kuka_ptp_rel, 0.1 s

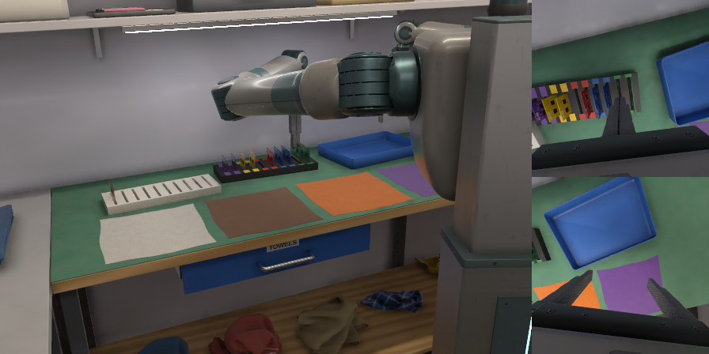R joints 91 8 -83 74 -91 97 -114, 669 28 160, 0 0 -100, 0 -100 0, 128. L joints 74 45 -67 82 77 -100 53, 685 367 82, 0 0 -100, 34 -94 0, 0. Torso joints 654. Base. Camera -877 389 534, 94 5 -34, 4 -100 -4

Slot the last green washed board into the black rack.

L: PTP_REL {A1 -0.21, A2 0.02, A3 -0.02, A4 0.02, A5 -0.11, A6 0.19, A7 -0.01}
L: GRIP(0.0)
